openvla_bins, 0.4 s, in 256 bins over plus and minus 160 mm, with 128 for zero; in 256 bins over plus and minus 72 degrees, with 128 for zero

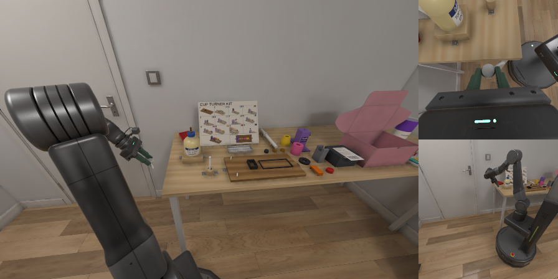R -294 100 677, 57 65 50, 15 52 -84, 32. Head -34 31. Camera 1319, 0 -86 -51

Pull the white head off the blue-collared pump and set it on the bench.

198 124 145 128 135 122 50 128 128
